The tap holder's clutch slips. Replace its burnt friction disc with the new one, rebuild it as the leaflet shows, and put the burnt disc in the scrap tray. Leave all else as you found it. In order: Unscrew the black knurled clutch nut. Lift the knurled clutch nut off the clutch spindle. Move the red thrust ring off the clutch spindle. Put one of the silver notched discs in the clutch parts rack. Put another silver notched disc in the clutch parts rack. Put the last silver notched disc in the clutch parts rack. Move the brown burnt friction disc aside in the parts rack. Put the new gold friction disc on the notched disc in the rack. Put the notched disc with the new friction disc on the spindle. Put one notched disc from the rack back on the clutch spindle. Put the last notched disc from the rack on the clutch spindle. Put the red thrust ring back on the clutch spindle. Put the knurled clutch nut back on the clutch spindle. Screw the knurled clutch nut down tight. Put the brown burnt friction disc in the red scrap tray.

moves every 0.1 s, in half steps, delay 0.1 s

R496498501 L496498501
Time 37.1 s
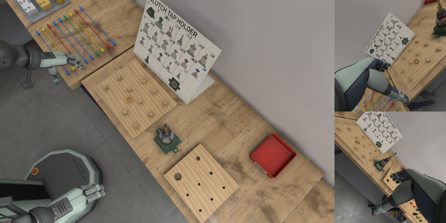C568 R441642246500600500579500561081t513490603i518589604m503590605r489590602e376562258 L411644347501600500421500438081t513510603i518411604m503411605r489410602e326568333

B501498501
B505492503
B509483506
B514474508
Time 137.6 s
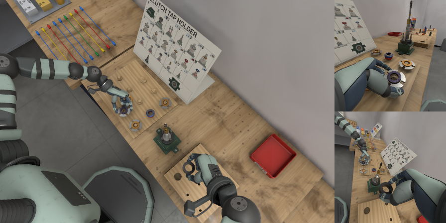C568 R513646267455589504509501600017t514519605i513560605m505538553r492537547e511616177 L446703338512569428401501485035t511494604i512429605m506463553r491463547e359635348

L500510498
hold
Rt501520494
hold
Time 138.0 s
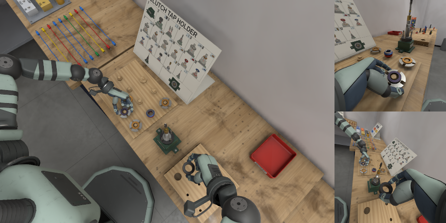C568 R513645267455589504509500600017t514519605i513560605m505538553r492537547e511616177 L446706338512569428401502485035t512494604i512429605m506463553r491463547e359636348

Lt502483499
Lt501486500i501512500
Lt501496502i501501502m500500503r500501501
Lt500508501i500488501m500500505r500501504
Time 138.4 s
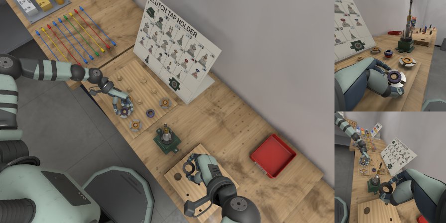C568 R513646267455589504509500600017t514520604i513560605m505538553r492537547e511616177 L446706338512569428401501485036t512494604i512429605m506463553r491463547e359636348

Lt500512499i500484498m500500505r500502506
Lt500515497m500500505
Li500493498m500500505r500501505
hold
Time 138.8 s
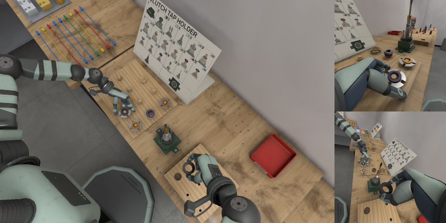C568 R513646267455589504509501600017t514520604i513560605m505538553r492537547e511616177 L446706338512569428401501485052t512504605i512417606m506463558r492466552e359636348

L498498499
Lt500501500
Li501499500
L498494499502500500500t500493501i501502501
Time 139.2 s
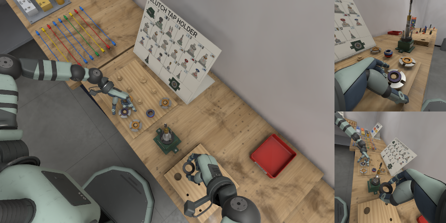C568 R513646267455589504509500600017t514520604i513560605m505538553r492537547e511616177 L446706337512569428401501485060t513510603i512411604m506463562r492466555e359636348

L498480499504500501500t500489497i500506501e493494497
L500470498509500502500t500485491i500509498
L500472498519500502500t500487488i500510494
L499478496528500504500t500490489i500510489
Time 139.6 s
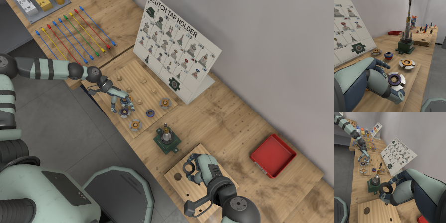C568 R513646267455589504509501600017t514520604i513560605m505538553r492537547e511616177 L446702337511572432401501485042t513496599i513420604m506463562r492466555e358634348

L499486494532500505500t500496495i500509489
Rt500519494 L499488494536500506500t500499499i500503498
L497492495536500506500t500495499i500503501m500501499r500500499
L499492494536500506500t500499499i500501497m500501500r500500501
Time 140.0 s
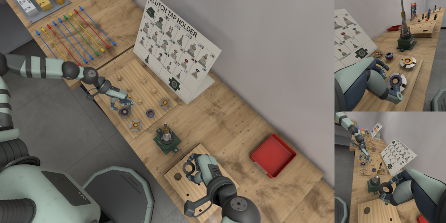C568 R513646267455589504509500600017t513519604i513560605m505538553r492537547e511616177 L446700337509587451401501485032t513490591i513429595m506463562r492466555e357625345

L499494494534500506500i500502497
L499494494534502504500t500497499i500504497m500500499r500500499
L499496494536502504500t500492499i501508498m500500497r500500497
L497496495534500506500t500491499i501509497
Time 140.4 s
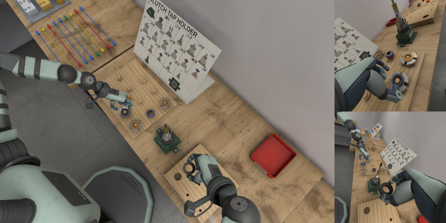C568 R513646267455589504509500600017t512519604i513560605m505538553r492537547e511616177 L446699337505597475401501486026t513487590i513433592m506464561r492466555e359618342

Rt503520495 L497496495532500505500t500504501i500498500m500500502r500500501
L499496494526500504500t500507501
L499496496519500502500i499494501
L498498499511500502500
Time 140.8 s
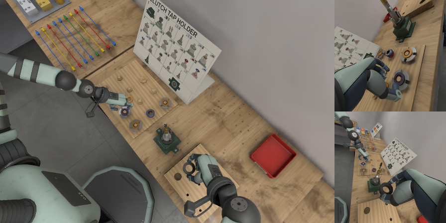C568 R513646267455589504509500600017t512519604i513560605m505538553r492537547e511616177 L446699337501600496401501486026t513487591i513434592m506464562r492466555e363611339

L498500499504500501500
hold
L498498499
hold
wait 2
